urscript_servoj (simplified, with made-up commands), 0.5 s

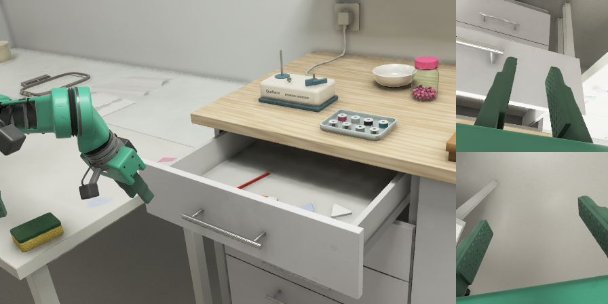R joints -32 -18 90 43 117 153 -80, 403 17 1021, 0 2 -100, 74 -67 -2, 104. L joints 2 -53 55 99 18 -124 127, 290 349 863, 0 43 -90, -100 -1 -1, 34. Torso joints 319. Camera 996 -163 1352, -60 67 -44, 77 63 -10
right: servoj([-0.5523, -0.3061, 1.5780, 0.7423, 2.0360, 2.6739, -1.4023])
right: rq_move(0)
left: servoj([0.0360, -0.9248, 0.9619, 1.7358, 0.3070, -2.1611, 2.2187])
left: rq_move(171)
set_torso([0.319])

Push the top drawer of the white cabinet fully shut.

right: servoj([-0.5520, -0.3055, 1.5769, 0.7427, 2.0369, 2.6733, -1.4018])
left: servoj([0.0043, -0.7893, 0.7321, 1.5332, -0.2132, -1.8121, 2.2060])
left: rq_move(255)
